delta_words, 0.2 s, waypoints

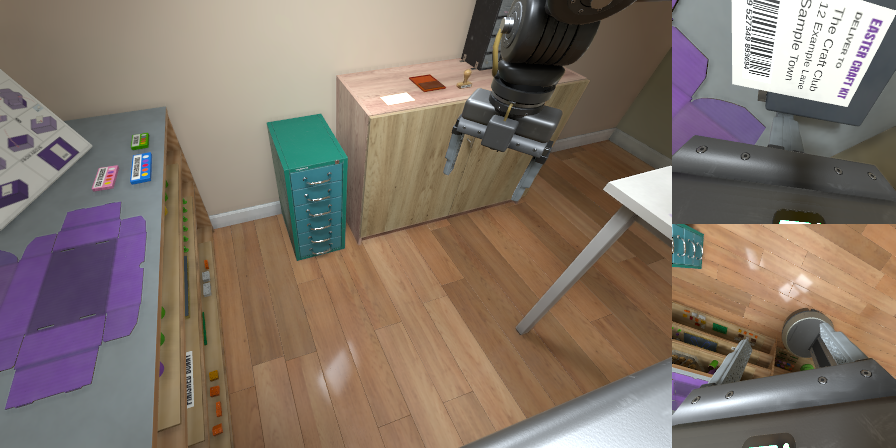R 227 322 399, -1 100 0, 82 1 -57, 96. L -785 616 142, 0 100 -1, -55 0 -84, 0. Base. Head -18 47. Camera 672, 0 73 68, 100 0 0

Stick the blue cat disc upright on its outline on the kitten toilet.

R right 1 L right 2 down 6 near 1 tipaway 0 open 1 B500500500
